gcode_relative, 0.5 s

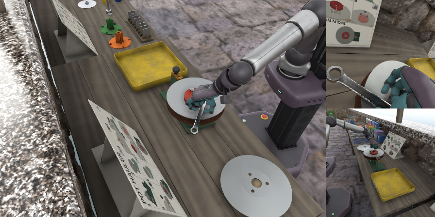R 616 223 913, -2 3 -100, 85 -52 -3, 14, tips 17 26 107, 17 68 108, 7 43 73, -10 40 64, -22 40 58. Base. Camera 917 863 1674, -16 -66 -73, -97 22 1

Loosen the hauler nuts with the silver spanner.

G91 G1 X30.2 Y46.8 Z-2.4 A-1.7 B-1.6 C0.0 S14.3
M100 (middle) -1.0 -0.3 1.3
M100 (ring) 0.0 0.3 1.6
M100 (little) 0.5 -1.1 1.4
